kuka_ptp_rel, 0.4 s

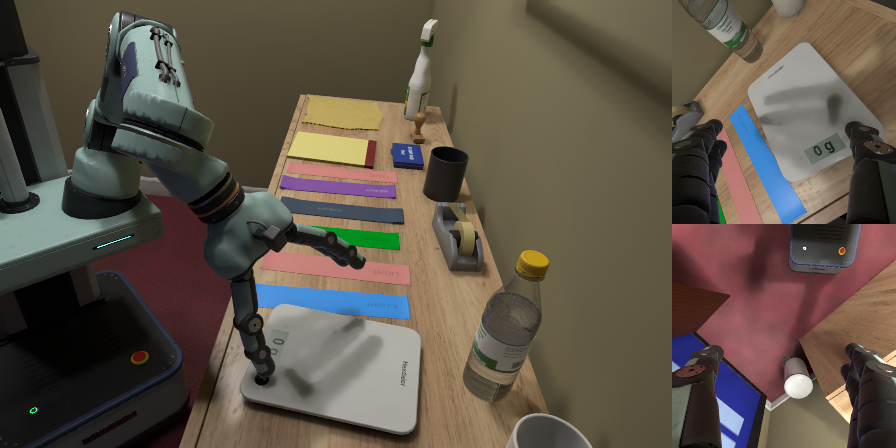R joints -15 38 -8 35 -71 141 -141, 650 -254 219, 0 0 -100, 0 100 0, 152, tips 0 -92 177, 15 90 178, -15 90 178. L joints -21 50 -3 51 -76 89 98, 813 186 79, 39 42 -82, 18 -91 -38, 152, tips 0 92 176, 15 -91 178, -15 -91 178. Torso joints 289. Camera 1156 -118 523, -59 59 -56, 67 74 8

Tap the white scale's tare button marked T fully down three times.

R: PTP_REL {A1 0.03, A2 0.21, A3 -0.09, A4 -0.33, A5 -0.15, A6 0.29, A7 -0.31}
L: PTP_REL {A1 0.30, A2 0.08, A3 0.10, A4 1.34, A5 0.13, A6 -1.34, A7 1.52}
